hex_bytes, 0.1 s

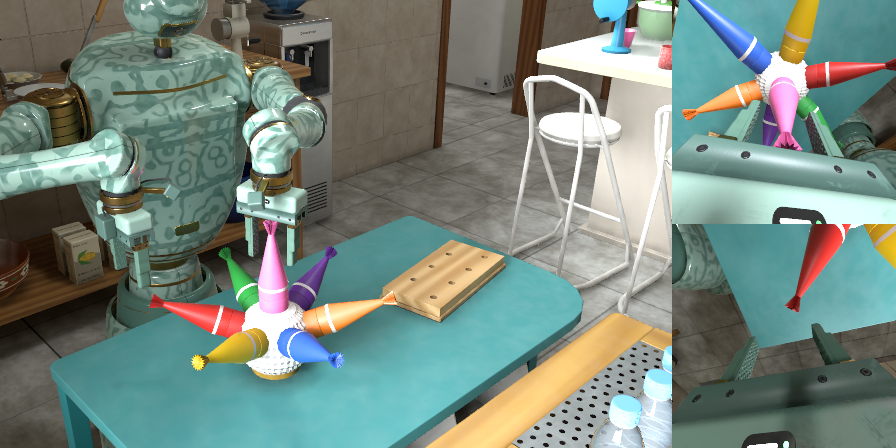R -350 603 1101, 0 100 1, 67 1 -75, 75. L -107 572 1110, -2 100 1, -91 -2 42, 65. Base. Camera 803, 0 42 91, 100 0 0

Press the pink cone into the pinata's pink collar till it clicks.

8008008008008008005277C78047DC80080080068D800800800
